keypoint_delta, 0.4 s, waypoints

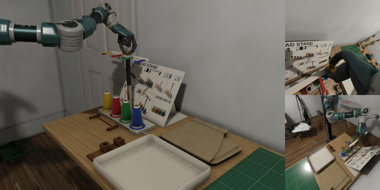R -81 235 1259, 1 100 2, 98 -1 -20, 21, tips 15 29 124, 24 66 125, 6 65 125, -9 41 57, -21 41 52. Base. Camera 1384, -1 35 94, 100 2 0

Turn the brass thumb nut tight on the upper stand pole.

R500498498498501475505500523t501497500i500503500m500503500r500500501l500500501 B500500500
